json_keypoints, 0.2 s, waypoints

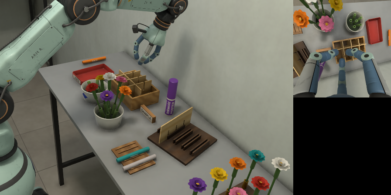R 513 -68 1018, -27 27 -92, 77 64 -3, 22, tips 0 -19 146, 16 10 146, -17 9 147. Base. Camera -301 -831 1600, 62 55 -56, 70 -71 8
{"arm": {"points": [545.0, -101.0, 1128.5, 496.7, -81.9, 1018.2, 529.2, -54.8, 1016.8], "thumb": [0.0, -19.1, 146.3], "index": [16.5, 9.6, 146.4], "middle": [-17.0, 9.5, 146.8]}, "base": [0.0, 0.0, 0.000]}

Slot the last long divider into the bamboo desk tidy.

{"arm": {"points": [531.3, -137.9, 1128.3, 490.5, -105.4, 1018.1, 529.5, -88.2, 1017.0], "thumb": [0.0, -19.2, 146.3], "index": [16.9, 9.4, 146.4], "middle": [-16.7, 9.2, 146.7]}, "base": [0.4, 0.0, 0.000]}
